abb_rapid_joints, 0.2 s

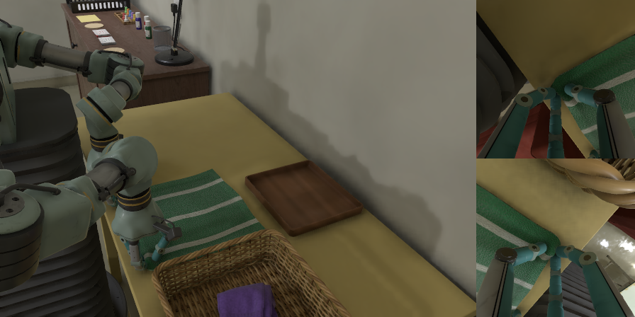R joints 101 85 -118 138 -131 93 23, 287 -379 15, 1 0 -100, -100 -6 -1, 13, tips 0 -25 146, 8 4 147, -9 5 147. L joints 75 -14 -91 105 -145 120 81, 273 -161 16, 1 0 -100, 100 6 1, 11, tips 0 25 146, 7 -4 147, -6 -3 147. Torso joints 255. Base. Camera 191 -984 634, 37 76 -53, 91 -42 3
T_ROB_R: MoveAbsJ [100.6,85.2,-117.7,137.8,-130.6,92.6,23.0], vmax, fine, tool0;
T_ROB_R: g_MoveTo 13.5;
T_ROB_R: Set_thumb [0.0,-25.2,145.5];
T_ROB_R: Set_index [7.9,4.4,146.7];
T_ROB_R: Set_middle [-8.8,4.8,146.7];
T_ROB_L: MoveAbsJ [74.7,-14.2,-90.7,104.6,-144.7,119.6,80.9], vmax, fine, tool0;
T_ROB_L: g_MoveTo 10.6;
T_ROB_L: Set_thumb [0.0,25.1,146.2];
T_ROB_L: Set_index [7.4,-4.0,146.7];
T_ROB_L: Set_middle [-5.6,-3.0,147.4];
Set_torso [254.9];
Set_base [0.0,0.0,0.0];

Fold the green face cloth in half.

T_ROB_R: MoveAbsJ [100.0,84.7,-118.2,137.1,-130.3,92.1,22.8], vmax, fine, tool0;
T_ROB_R: g_MoveTo 8.6;
T_ROB_R: Set_thumb [0.0,-26.9,146.5];
T_ROB_R: Set_index [2.9,2.4,146.7];
T_ROB_R: Set_middle [-3.8,2.8,146.7];
T_ROB_L: MoveAbsJ [74.1,-14.0,-90.9,104.1,-144.5,119.1,80.3], vmax, fine, tool0;
T_ROB_L: g_MoveTo 0.0;
T_ROB_L: Set_thumb [0.0,26.1,147.1];
T_ROB_L: Set_index [2.5,-2.0,146.7];
T_ROB_L: Set_middle [0.4,0.0,146.4];
Set_base [0.1,0.1,0.0];
